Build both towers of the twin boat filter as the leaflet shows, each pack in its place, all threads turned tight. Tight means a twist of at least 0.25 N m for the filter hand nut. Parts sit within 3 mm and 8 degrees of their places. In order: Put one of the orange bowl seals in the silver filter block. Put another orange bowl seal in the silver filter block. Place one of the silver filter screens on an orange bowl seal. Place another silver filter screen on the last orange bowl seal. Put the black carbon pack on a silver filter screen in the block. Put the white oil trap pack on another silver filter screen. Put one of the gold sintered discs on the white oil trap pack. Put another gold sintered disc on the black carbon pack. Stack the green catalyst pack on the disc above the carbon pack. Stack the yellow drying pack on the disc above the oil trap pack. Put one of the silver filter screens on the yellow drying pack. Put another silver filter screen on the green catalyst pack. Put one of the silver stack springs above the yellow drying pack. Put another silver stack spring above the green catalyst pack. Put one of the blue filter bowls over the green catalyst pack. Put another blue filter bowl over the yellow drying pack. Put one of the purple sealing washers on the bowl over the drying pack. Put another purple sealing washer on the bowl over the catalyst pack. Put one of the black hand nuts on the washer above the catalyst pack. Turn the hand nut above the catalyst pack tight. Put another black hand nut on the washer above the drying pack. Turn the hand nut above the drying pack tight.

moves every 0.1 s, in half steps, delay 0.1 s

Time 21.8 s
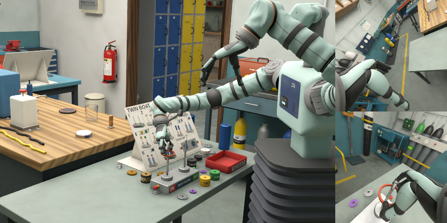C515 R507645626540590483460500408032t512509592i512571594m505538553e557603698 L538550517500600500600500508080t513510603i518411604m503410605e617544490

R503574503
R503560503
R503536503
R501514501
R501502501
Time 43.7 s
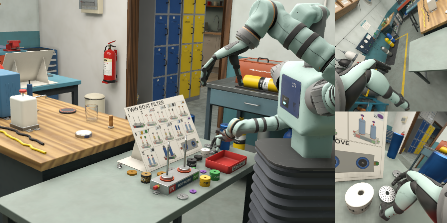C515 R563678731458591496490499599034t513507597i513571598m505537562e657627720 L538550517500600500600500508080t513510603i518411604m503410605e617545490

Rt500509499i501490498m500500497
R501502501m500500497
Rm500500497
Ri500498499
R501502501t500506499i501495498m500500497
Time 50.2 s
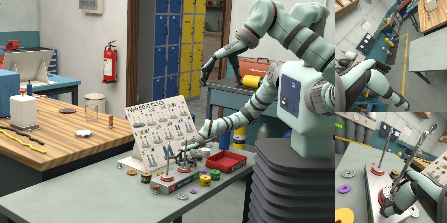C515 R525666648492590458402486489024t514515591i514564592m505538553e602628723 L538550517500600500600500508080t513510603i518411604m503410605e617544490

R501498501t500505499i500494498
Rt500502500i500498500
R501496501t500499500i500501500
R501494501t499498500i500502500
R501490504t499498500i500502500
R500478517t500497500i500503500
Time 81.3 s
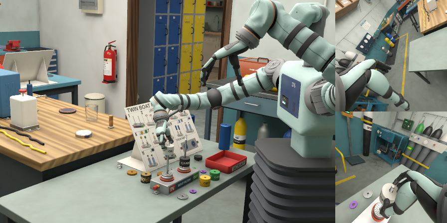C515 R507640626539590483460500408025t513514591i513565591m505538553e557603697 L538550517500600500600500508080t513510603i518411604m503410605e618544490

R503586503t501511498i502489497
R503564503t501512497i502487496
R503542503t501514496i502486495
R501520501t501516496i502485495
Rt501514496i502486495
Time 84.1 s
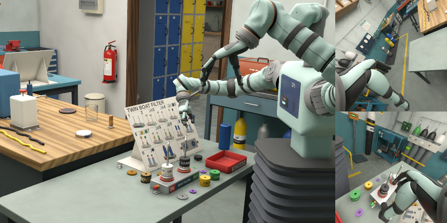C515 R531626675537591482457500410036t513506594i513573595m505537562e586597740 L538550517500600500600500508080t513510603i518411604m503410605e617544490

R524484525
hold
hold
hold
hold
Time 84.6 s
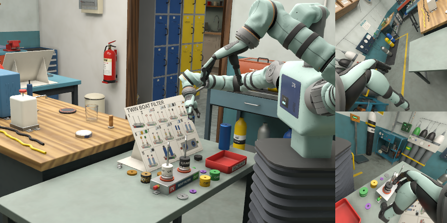C515 R536623681538591482457500410036t513506594i513573595m505537562e591593745 L537550517500600500600500508080t513510603i518411604m503410605e617545490

B501502495
B502505487
B504508477
B506510468
B508513459
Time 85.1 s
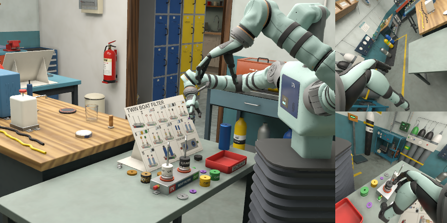C515 R538623683537591480454500411036t513506594i513573595m505537562e595593744 L533549520500600500600500504080t513510603i518411604m503410605e611545489

B509516451
B510519443
B512521437
B513522431
B514523426
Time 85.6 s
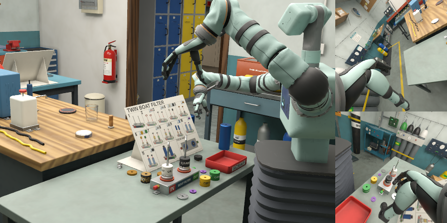C515 R547623692533591473437500422036t513506594i513573595m505537562e615593740 L510549532500600500599500484080t513510603i518411604m503410605e581545487

B515525424
B515526421
B515526420
B516526421
B515525422
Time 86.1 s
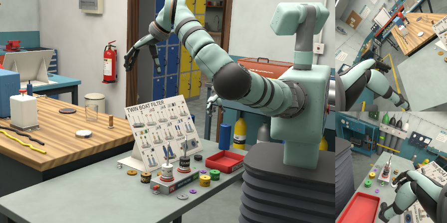C515 R563623701524591465417500444036t513506594i513573595m505537562e643593728 L481550559500600500590500456080t513510603i518411604m503410605e536545496

B514524424
B514523428
B513522434
B511520440
B510517446
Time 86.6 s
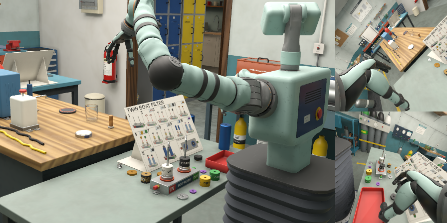C515 R581623705513591460405500469036t513506594i513573595m505537562e665593709 L462550591500600500574500433080t513510603i518411604m503410605e498545515

B509515453
B507513462
B505509471
B503506480
B502503490
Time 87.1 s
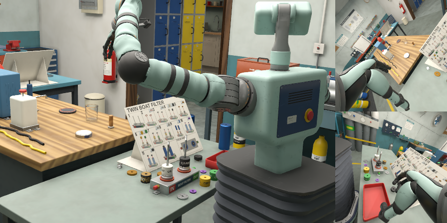C515 R591623705507591458401500485036t513506594i513573595m505537562e675593695 L455550613500600500562500422080t513510603i518411604m503410605e478544532

hold
hold
hold
hold
hold
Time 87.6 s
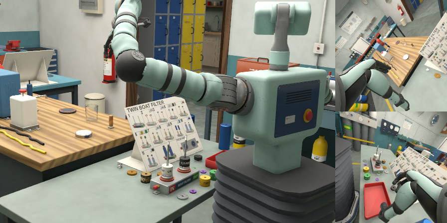C515 R593623705506591458401500487036t513506594i513573595m505537562e676593693 L456549615500600500561500420080t513510603i518411604m503410605e476544534

E503500
E519501
E549501
E583501
E611501
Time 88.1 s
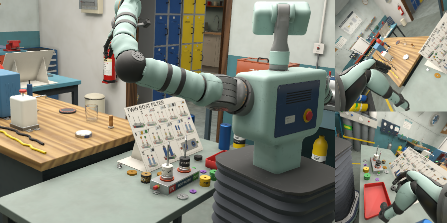C515 R593623705506591458401500487036t513506594i513573595m505537562e676593693 L456550615500600500561500421080t513510603i518411604m503410605e476544534

E627501
E628500
E613500
E584500
hold
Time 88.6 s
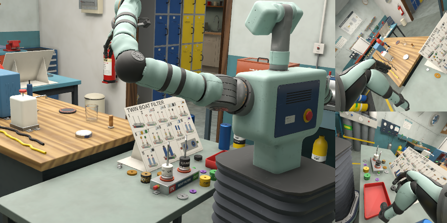C515 R593623705506591458401500487036t513506594i513573595m505537562e676593693 L455550615500600500561500421080t513510603i518411604m503410605e476544534

hold
hold
hold
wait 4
Li499500500m500508500
Li497500500m500529494
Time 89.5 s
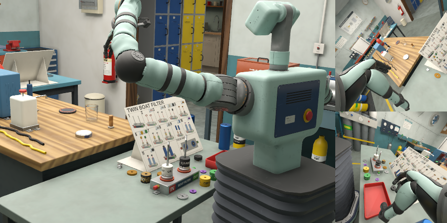C515 R593623705506591458401500487036t513506594i513573595m505537562e676593693 L456550615500600500561500421080t513510603i518411604m503410605e476544534

Li496500500m501546476
Li496500500m502541464
Lm503522468
hold
Lm500502494
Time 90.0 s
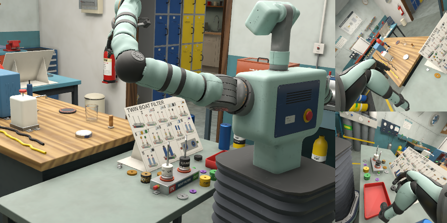C515 R593623705506591458401500487036t513506594i513573595m505537562e676593693 L456550615500600500561500421061t513510603i513412604m505462572e476544534

Lm500501495
L503500500
L504520517500504497500
L508562550502510491500
L519614588504518483500e469560547
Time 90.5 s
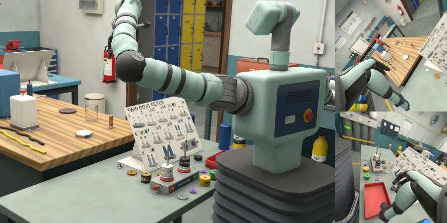C515 R593623705506591458401500487036t513506594i513573595m505537562e676593693 L456552617501600500560500420060t513511603i513412604m505464563e476545535

L538658609507524475500e463598560
L558684609514526470500e473626558
L576684593519522467500e489640542
L585658567522516467500e505634525
L577616542521512471500e515612513
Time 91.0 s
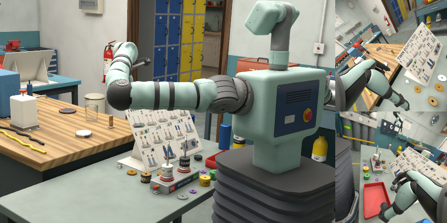C515 R592623706506591458401500487036t513506594i513573595m505537562e676593693 L468594644525597506541495409060t513511603i513412604m505464562e469572549

L553568520515506481500e516576503
L525530508509502492500e509536502
Le503512500
hold
hold
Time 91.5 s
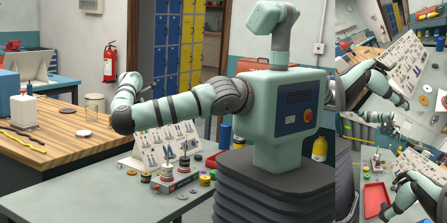C515 R593623705506591458401500487036t513506594i513573595m505537562e676593693 L480611651539591515536500407060t513511603i513412604m505464562e471589550

hold
hold
L503496497
L504494495
hold
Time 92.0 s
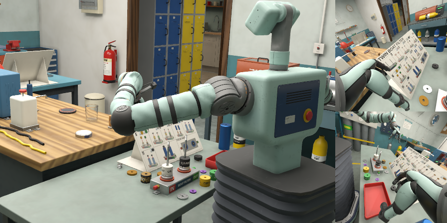C515 R593623705506591458401500487036t513506594i513573595m505537562e676593693 L480611651539591515536500407060t513511603i513412604m505464562e471589550

hold
L484514507t500499500i500501500
L466532516t500494501i500506500
L458554520t500491499i500511493
L458574520t500488494i500511490
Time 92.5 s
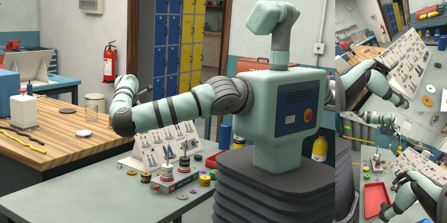C515 R593623705506591458401500487036t513506594i513573595m505537562e676593693 L476616653540590515536500407053t513507604i513418605m505464562e472591552

L465588518t500491493i500504494
L475596511i500502495
L485598506t500497497i500501500
L490600502t500496500i500506499m500500499
L494600501t500499498i500500499m500499500
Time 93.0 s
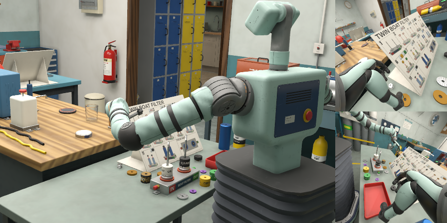C515 R593623705506591458401500487036t513506594i513573595m505537562e676593693 L468642657540590515535500406037t513495597i513427596m505464562e476604557

L497600500t500498500i500502500
L500598497499498502500t500494499i501505499m500500498
L501592498t500491499i501509498m500500497
L501572498t500493499i500506498
L501550496t500505498i499493500m500500502
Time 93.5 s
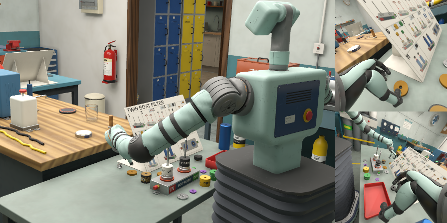C515 R593623705506591458401500487036t513506594i513573595m505537562e676593693 L467668658540590515536499407025t513487596i514436594m505463560e484615562

L501524496
L501506498
hold
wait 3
L500496500
hold
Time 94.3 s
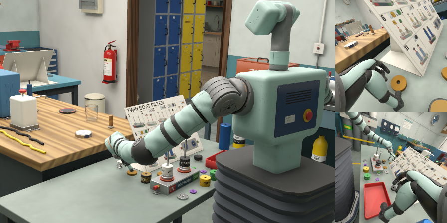C515 R593623705506591458401500487036t513506594i513573595m505537562e676593693 L467674657539591515536500407035t513494594i513427595m505463562e487618564

hold
hold
L506512502
L513526506
L513526506
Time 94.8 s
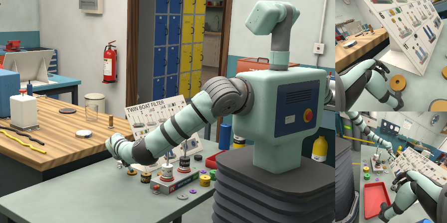C515 R593623705506591458401500487036t513506594i513573595m505537562e676593693 L468676658540591515536500407036t513494594i513427595m505463562e487619564

L510520503
L507508501
hold
hold
hold
L501502498t500496497i500505497
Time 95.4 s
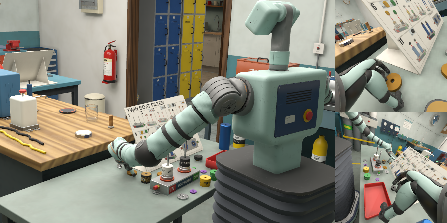C515 R593623705506591458401500487036t513506594i513573595m505537562e676593693 L470679659539591515536500407036t513494594i513427595m505463562e489621566

hold
L501504498t500496497i500505497
L500502497t500496499i501504499
L500500497t500495499i501505500
Lt500495500
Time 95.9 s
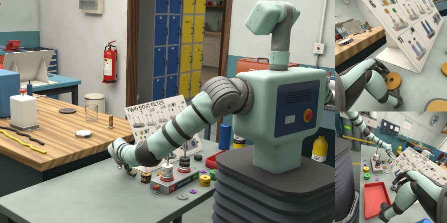C515 R593623705506591458401500487036t513506594i513573595m505537562e676593693 L470680659539591515536500407027t514488591i513434591m505463562e490621567

L501494498t500499500i499500500
L500488497t500497499i500504499m500500499
L499470492500502500500t500493498i501508497m500500497
L500452482501506498500t501489498i502512497
L497442456503512500500m500500497
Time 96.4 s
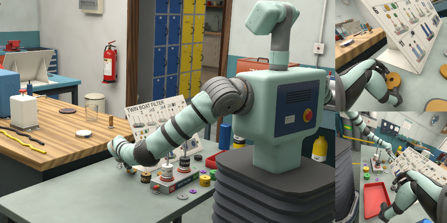C515 R593623705506591458401500487036t513506594i513573595m505537562e676593693 L469676658540591514535500406024t513486590i513436591m505463560e488620565

L496436429500520500500t501489498m500500497
L509430422500524500500
L527426429501524498500m500500497
L543420442500526497500
L555418452500526497500
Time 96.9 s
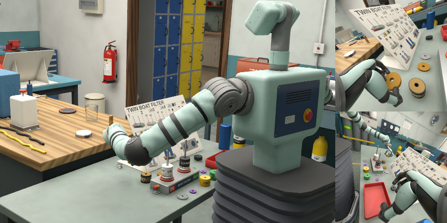C515 R593623705506591458401500487036t513506594i513573595m505537562e676593693 L473659641541591508517501401024t513486591i514436591m505463556e483612548

L563418461500526497500m500500498
L568418468500526497500
L569420469500526497500e488464480
L568422471500524497500m500499498
L560432477500520497500
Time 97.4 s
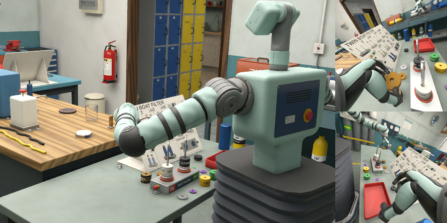C515 R593623705506591458401500487036t513506594i513573595m505537562e676593693 L490637631541591498494500400024t513486591i514436591m505463554e479601537

L547446484500514497500
L527468489500508497500
L512484495
L505492497498502499500
hold
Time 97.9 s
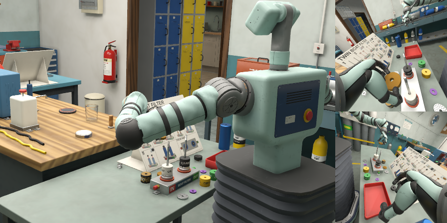C515 R593623705506591458401500487036t513506594i513573595m505537562e676593693 L499628628542591494485500401024t513486591i514436591m505462552e477594535

hold
hold
L515498497501500496500
L529498496501500493500
L534500494501500493500
L531504494501500493500
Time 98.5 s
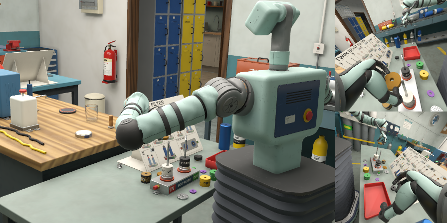C515 R593623705506591458401500487036t513506594i513573595m505537562e676593693 L502628627544589493485500401024t513486591i514436591m505462552e477595535

L521506497
L511508499500500497500
L504510498
L501512498
L501512498
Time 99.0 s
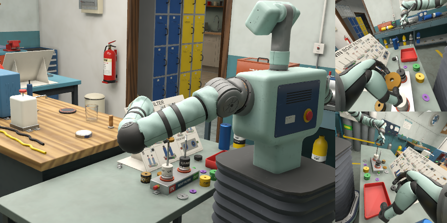C515 R593623705506591458401500487036t513506594i513573595m505537562e676593693 L507631627548588493485501401024t513486591i514436591m505462552e478597534

L503516497
L501536498
L500556500
L501576498
L501586498e532556503
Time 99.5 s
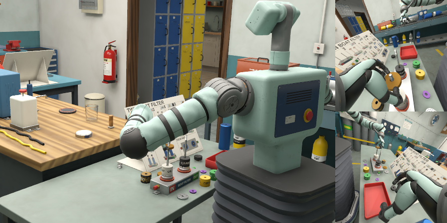C515 R593623705506591458401500487036t513506594i513573595m505537562e676593693 L507640627548587493485501401024t514486591i514436591m505462552e481602534

L501570498
L501548498
L501522498
L501504498
hold
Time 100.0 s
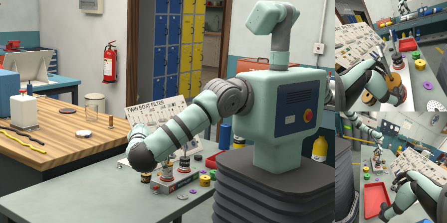C515 R593623705506591458401500487036t513506594i513573595m505537562e676593693 L507656627548587493485501401024t514486591i514436591m505462552e486612535

hold
L501498498t500492499i501508498
L501496498t500497500i500503500
L501494498t500501500i500499500
L498490499t499501500i500499500
L483478502t499502500i500498500
L468468507t499502500i500498500
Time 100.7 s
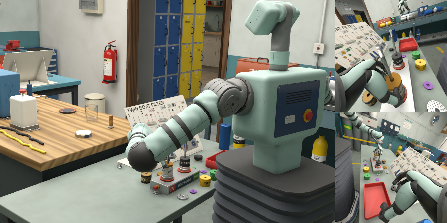C515 R593623705506591458401500487036t513506594i513573595m505537562e676593693 L507655627548588493485501401026t514487591i513435592m505462552e486612535

L455470530t500505502i499494502m500501502
L452478559500500503500t500506503i499494503m500501506
L476492583m500502506
L501506597501500506500m500501506
L514524600m500500505
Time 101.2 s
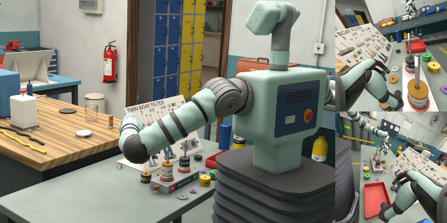C515 R593623705506591458401500487036t513506594i513573595m505537562e676593693 L497650639547588493484501401035t513493593i512428594m505464557e481610547

L517542589502500507500
L514568555502500507500
L508586522502498507500
L503578503
L501556496
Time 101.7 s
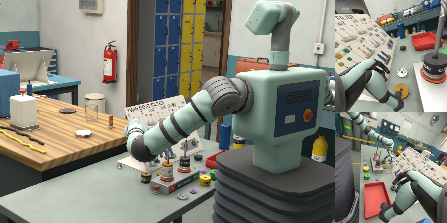C515 R593623706506591458401500487036t513506594i513573595m505537562e676593693 L499665658543590493484500401036t513494594i512428595m505464562e487618567

L501528496500500503500
L501508498500500503500
hold
hold
L507512498
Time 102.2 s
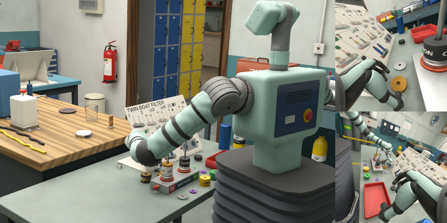C515 R593623705506591458401500487036t513506594i513573595m505537562e676593693 L500673658542591493484500401036t513494594i512428595m505464562e490621568

L513528497
L514528496
L511520496
L507508498
hold
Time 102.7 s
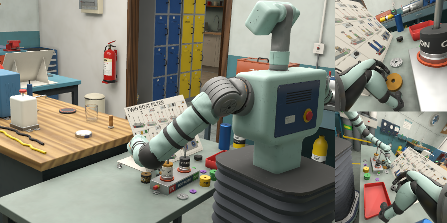C515 R593623705506591458401500487036t513506594i513573595m505537562e676593693 L502679658542591493484500401036t513494594i512428595m505464562e492624568

hold
L500500497t500495497i501505497
L500502497
L501504498
L501502498t500496499i500503499
Lt500495500i500505500
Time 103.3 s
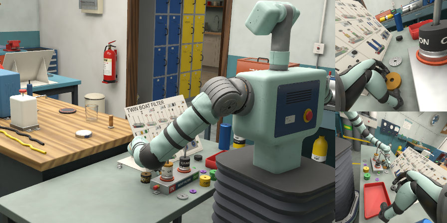C515 R593623705506591458401500487036t513506594i513573595m505537562e676593693 L502680658542591493484500401029t514490591i513433592m505464562e493624569

Lt500494500i500505500
L500496497t499499500i500501500
L500488497t500496499i501504499m500500499
L502470501t500491498i501509497m500500497
L506448505500502500500t501488497i502511496
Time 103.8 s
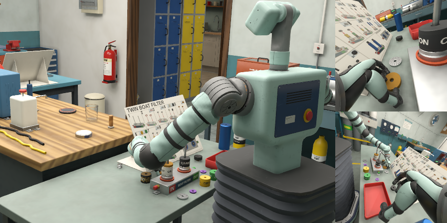C515 R593623705506591458401500487036t513506594i513573595m505537562e676593693 L502680658542591493484500401025t513487591i513435592m505464562e492624568

L513426516500508500500t500491498i501509497m500500497
L521410525500512500500t501490498i502510497m500500497
L527402530500514500500
L530400530501516498500m500500497e481466539
L533400514501516498500e480466530
